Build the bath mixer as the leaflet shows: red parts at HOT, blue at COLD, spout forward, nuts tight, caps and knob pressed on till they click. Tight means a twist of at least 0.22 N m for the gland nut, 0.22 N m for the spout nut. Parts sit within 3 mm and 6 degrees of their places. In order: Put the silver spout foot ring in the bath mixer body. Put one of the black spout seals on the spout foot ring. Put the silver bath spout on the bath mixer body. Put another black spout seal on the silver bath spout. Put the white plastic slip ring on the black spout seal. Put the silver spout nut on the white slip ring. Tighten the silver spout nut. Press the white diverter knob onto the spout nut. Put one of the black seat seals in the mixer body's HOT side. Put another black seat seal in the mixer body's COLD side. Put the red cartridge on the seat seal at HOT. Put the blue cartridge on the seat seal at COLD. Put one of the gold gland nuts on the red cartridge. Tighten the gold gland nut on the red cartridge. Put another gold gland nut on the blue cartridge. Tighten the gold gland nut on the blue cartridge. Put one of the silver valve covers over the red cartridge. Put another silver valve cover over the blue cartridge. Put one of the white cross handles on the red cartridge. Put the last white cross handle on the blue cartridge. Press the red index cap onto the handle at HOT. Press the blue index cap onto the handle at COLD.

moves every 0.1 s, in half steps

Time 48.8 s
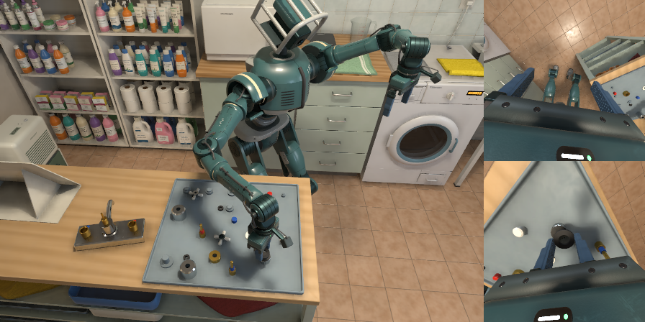C542 R509731396500600499445500416038e469681457 L630667497501600500425501434110e640634568

R399478528502528501500
R399478528502528501500
R399476528500528500500
R401476529500526500500
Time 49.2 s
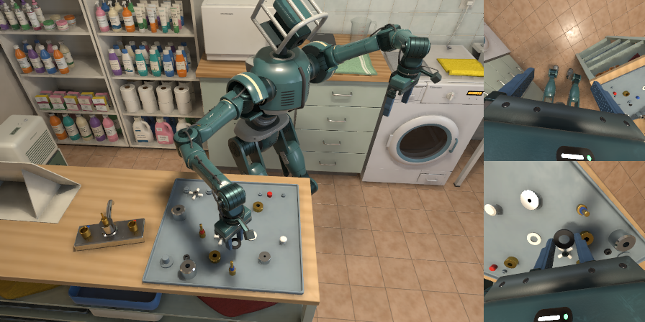C542 R487726401500600499429499430038e452677466 L630667497501600500425501434110e640634568

R401478529502526501500
R402478527503528500500
R401476526501528498500
R399476528500528500500
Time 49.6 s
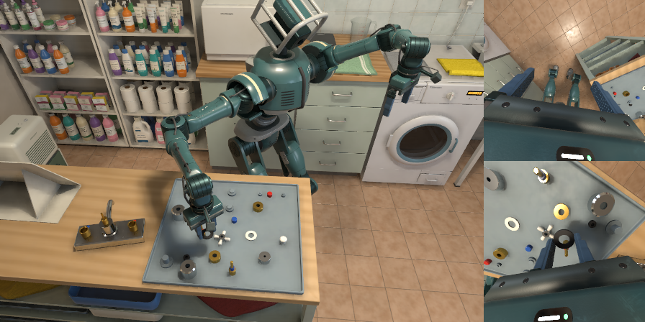C542 R465721407500600500416501446038e440672476 L630667497501600500425501434110e640634568

R401476526499528502500
R402476527500528500500
R399476528500528500500
R401478526502526501500
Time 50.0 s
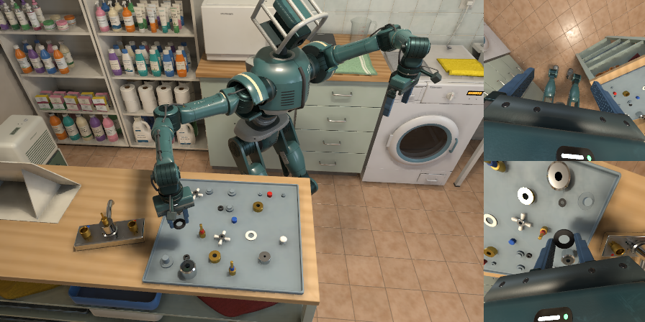C542 R443715413500600500406500465038e433667487 L630667497501600500425501434110e640634568

R401478526502526501500
R406478526500526500500e485494529
R417480524499524502500e487500523
R436486516500518503500
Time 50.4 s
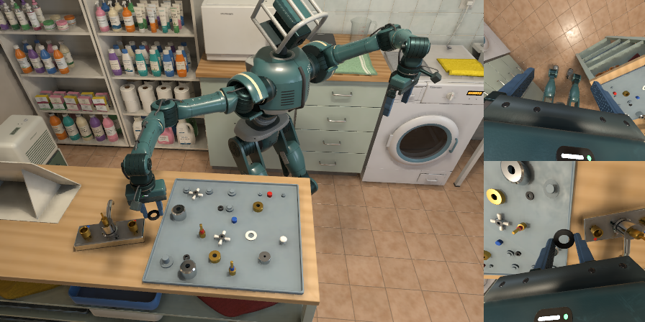C542 R424711419500600500401500483038e429665493 L630666497501600500425501434110e641634568

R461492510502512501500
R483496505
hold
hold
hold
